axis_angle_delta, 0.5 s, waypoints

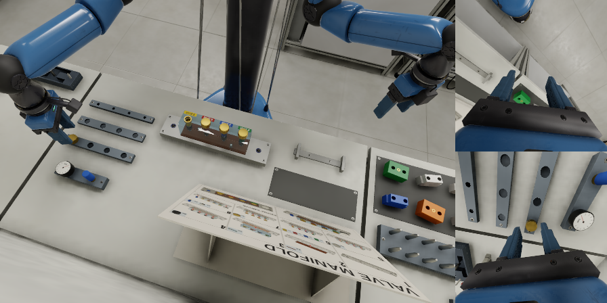R 568 -328 904, 1 0 -100, 91 41 1, 40. L 249 494 966, 0 0 -100, -57 82 0, 64. Base. Camera 783 180 1534, -43 -11 -90, -30 95 3

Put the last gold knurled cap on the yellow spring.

right position: 0.1 0.1 -2.5
left position: 0.0 0.0 0.0
base: 0.0 0.0 0.0
